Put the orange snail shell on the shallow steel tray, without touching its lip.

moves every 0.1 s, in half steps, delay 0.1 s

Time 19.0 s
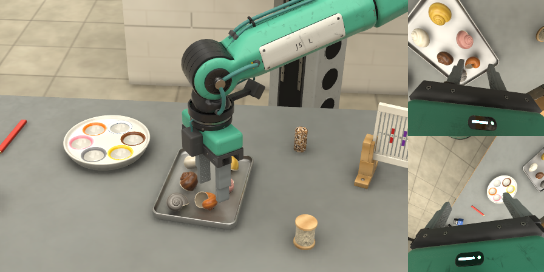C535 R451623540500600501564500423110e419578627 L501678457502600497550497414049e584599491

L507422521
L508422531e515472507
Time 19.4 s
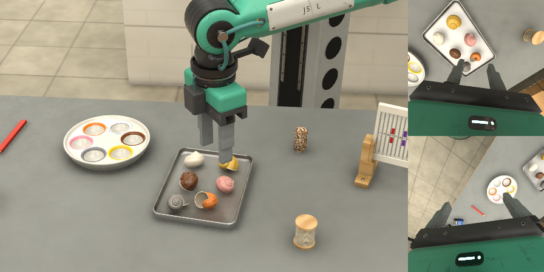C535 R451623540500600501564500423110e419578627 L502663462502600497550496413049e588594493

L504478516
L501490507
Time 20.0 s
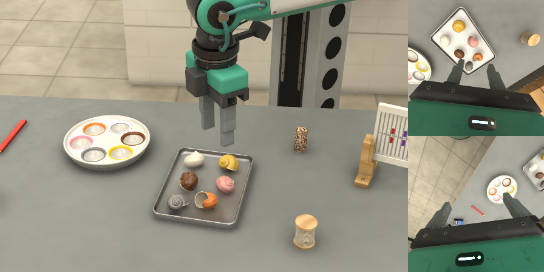C535 R451623540500600501564500423110e419578627 L502660464502600497550497414049e589593493

hold
hold
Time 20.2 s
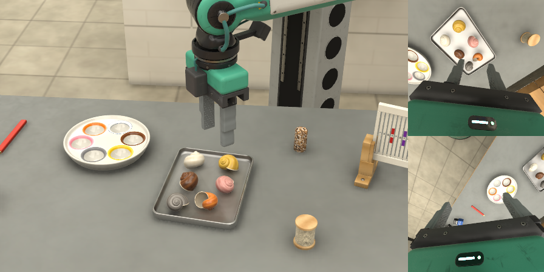C535 R451623540500600501564500423110e419578627 L502660464502600497550497414049e589593493

hold
hold
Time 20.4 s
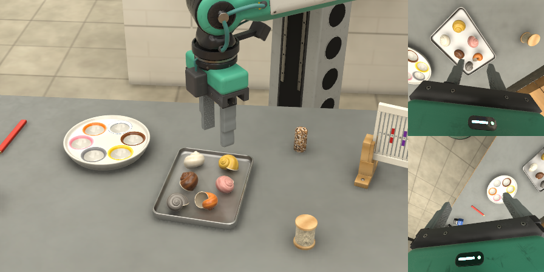C535 R451623540500600501564500423110e419578627 L502660463502600497550497414049e589593493

done
